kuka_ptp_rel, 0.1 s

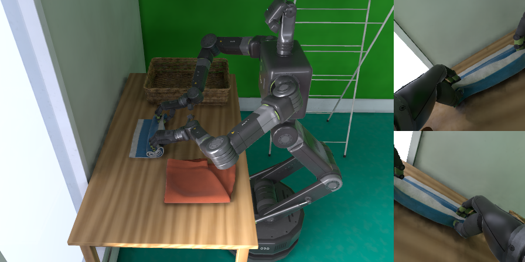R joints 83 33 -119 102 -2 -58 120, 560 -98 35, 41 16 -90, 91 0 42, 9, tips 17 39 122, 22 62 125, 4 63 125, -13 60 122, -28 60 110. L joints 69 37 -100 102 -4 -58 105, 558 99 36, 41 -15 -90, -91 0 -42, 7, tips 16 -44 120, 20 -65 125, 4 -65 125, -13 -62 122, -28 -62 109. Torso joints 271. Base. Camera 346 1301 1080, 2 -78 -62, -100 -2 0

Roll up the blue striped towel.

R: GRIP(0.0)
R: SET_thumb({thumb_x 0.6, thumb_y 1.8, thumb_z -0.7})
R: SET_index({index_x -0.5, index_y -1.6, index_z -0.4})
R: SET_ring({ring_x -0.2, ring_y -0.9, ring_z 0.9})
R: SET_little({little_x 0.1, little_y -1.9, little_z 0.0})
L: GRIP(0.0)
L: SET_index({index_x 0.4, index_y 1.1, index_z -0.1})
L: SET_little({little_x 0.0, little_y 0.9, little_z 0.0})
